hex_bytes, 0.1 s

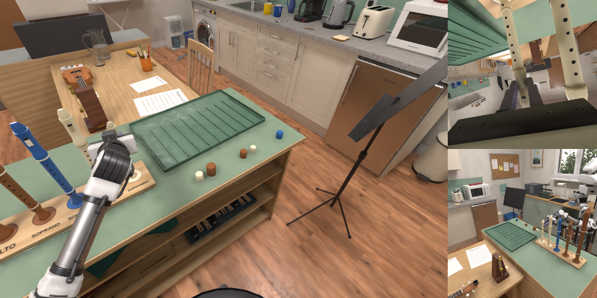R -330 433 509, -39 35 85, -91 1 -42, 20. Base. Camera 645, 0 69 73, 100 0 0

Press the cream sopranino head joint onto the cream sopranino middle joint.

7DB7FA7E78027DF7FDFFF800800800
